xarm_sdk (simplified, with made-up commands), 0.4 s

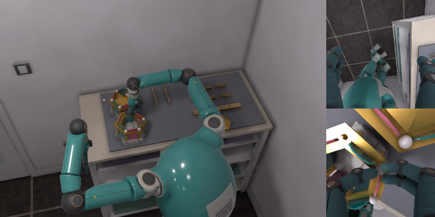R 524 -96 115, 0 1 -100, 26 -97 -1, 5, tips 0 -13 129, 12 9 126, -12 9 127. L 353 340 286, 0 1 -100, 73 -69 -1, 126, tips 0 75 145, 12 -74 147, -12 -74 147. Base. Camera -521 710 1682, 46 -46 -76, -69 -72 1
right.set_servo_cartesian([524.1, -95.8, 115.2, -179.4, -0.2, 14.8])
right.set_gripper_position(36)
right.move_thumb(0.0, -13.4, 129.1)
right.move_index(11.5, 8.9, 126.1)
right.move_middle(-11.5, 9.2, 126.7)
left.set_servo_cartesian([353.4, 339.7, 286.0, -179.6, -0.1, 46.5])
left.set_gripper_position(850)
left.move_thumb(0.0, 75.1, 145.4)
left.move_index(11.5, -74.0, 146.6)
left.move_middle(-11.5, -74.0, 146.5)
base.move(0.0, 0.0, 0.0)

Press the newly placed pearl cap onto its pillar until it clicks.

right.set_servo_cartesian([524.4, -96.7, 113.2, -179.6, 0.3, 14.8])
right.set_gripper_position(69)
right.move_thumb(0.0, -14.3, 129.5)
right.move_index(11.5, 12.9, 130.7)
right.move_middle(-11.5, 13.2, 130.4)
left.set_servo_cartesian([354.6, 339.7, 286.9, -179.7, -0.1, 46.6])
base.move(0.0, 0.1, 0.0)
